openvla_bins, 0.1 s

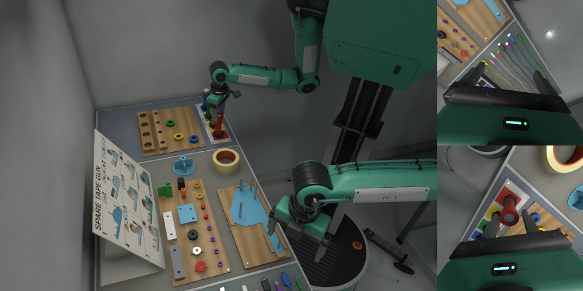R 0 -130 1386, -1 75 66, -46 58 -67, 52. L 181 233 763, 0 75 66, 82 38 -42, 110. Base. Camera 929, 1 -75 -66

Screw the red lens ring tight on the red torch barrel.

128 128 128 127 95 100 121 128 128 128 128 128 128 255 128 128 128
